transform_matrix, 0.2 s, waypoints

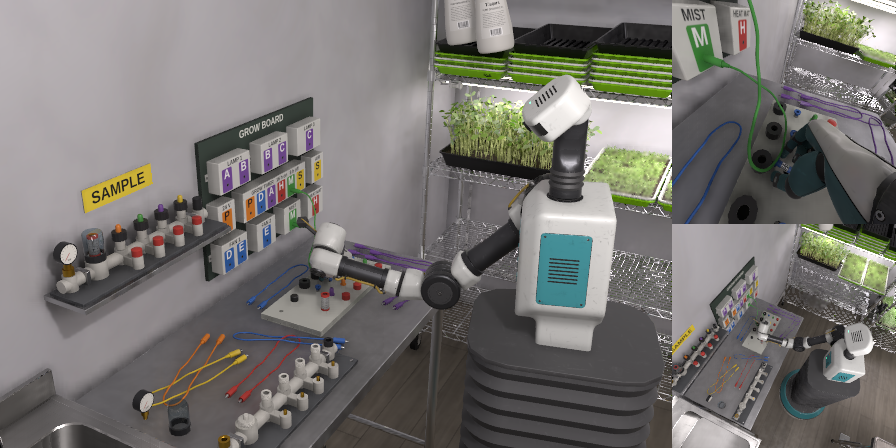R 592 -340 32, 36 -13 -93, -35 -94 0, 11, tips 16 28 125, 15 65 125, 6 44 74, -10 40 66, -22 39 60. Base. Camera 92 1377 975, 24 -88 -40, -96 -27 0
matrix: 0.867 -0.346 0.357 0.592 -0.321 -0.938 -0.129 -0.340 0.380 -0.003 -0.925 0.032; gripper: 0.011; thumb: 0.016 0.028 0.125; index: 0.015 0.065 0.125; middle: 0.006 0.044 0.074; ring: -0.010 0.040 0.066; little: -0.022 0.039 0.060
base: 0.000 0.000 0.000

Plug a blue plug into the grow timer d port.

matrix: 0.868 -0.345 0.356 0.592 -0.321 -0.938 -0.129 -0.340 0.378 -0.002 -0.926 0.031; gripper: 0.003; thumb: 0.015 0.034 0.125; index: 0.015 0.061 0.125; middle: 0.006 0.044 0.075; little: -0.021 0.039 0.060
